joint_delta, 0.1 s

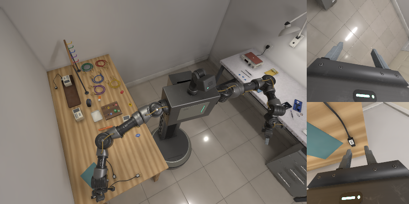R joints 59 76 -77 66 -60 -21 162, 423 -777 91, 11 -39 -91, 99 11 7, 38. L joints 84 96 -91 118 -60 -19 -28, 411 587 210, 46 11 -88, 63 -74 23, 86. Torso joints 785. Base. Camera 614 -463 1450, -52 18 -83, 28 96 3

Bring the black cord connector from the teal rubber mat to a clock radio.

R523468471416482506492500 B500500500
